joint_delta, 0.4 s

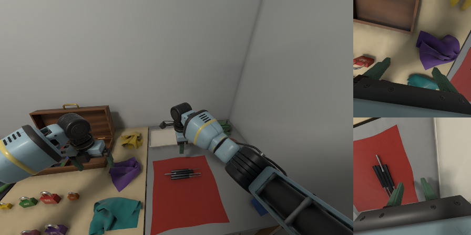R joints 84 0 -47 46 43 -99 -58, 622 -89 899, -1 0 -100, 100 -1 -1, 45. L joints 86 43 -67 89 73 -97 42, 535 275 930, 0 0 -100, 0 -100 0, 110. Torso joints 465. Base. Head -7 34. Camera 164 -11 1401, 82 -10 -57, -12 -99 0

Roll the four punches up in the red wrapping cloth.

R512474495465497514487500 B500500485
